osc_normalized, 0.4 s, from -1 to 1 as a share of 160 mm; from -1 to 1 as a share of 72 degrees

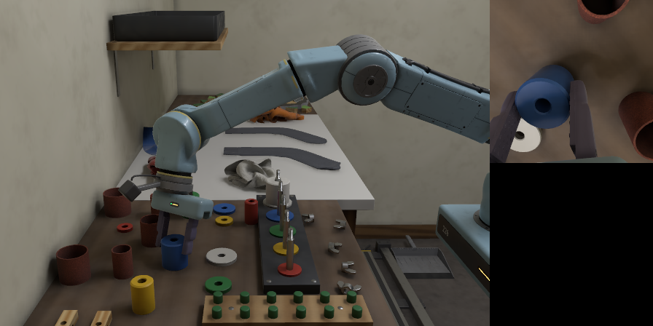R 770 140 43, 17 29 -94, 87 -50 0, 45. Base. Camera 635 910 444, -1 -95 -32, -100 1 0

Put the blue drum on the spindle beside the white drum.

[-0.021, -0.018, 0.041, 0.000, 0.000, 0.007, 0.03, 0.000, 0.000, 0.000]
